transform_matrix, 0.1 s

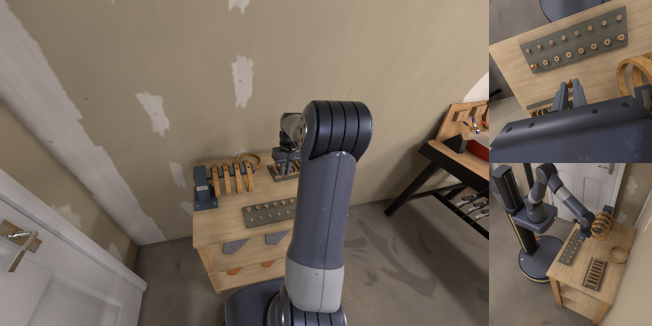R 518 -117 160, -11 -1 -99, -4 100 0, 12. Base. Head -10 43. Camera 23 139 711, 72 -12 -68, -17 -99 0
matrix: -0.993 -0.041 -0.109 0.518 -0.040 0.999 -0.007 -0.117 0.110 -0.002 -0.994 0.160; gripper: 0.012
base: 0.000 0.000 0.000
head: -0.169 0.749

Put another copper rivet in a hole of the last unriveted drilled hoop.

matrix: -0.989 -0.042 -0.140 0.541 -0.042 0.999 -0.003 -0.079 0.140 0.003 -0.990 0.186; gripper: 0.000
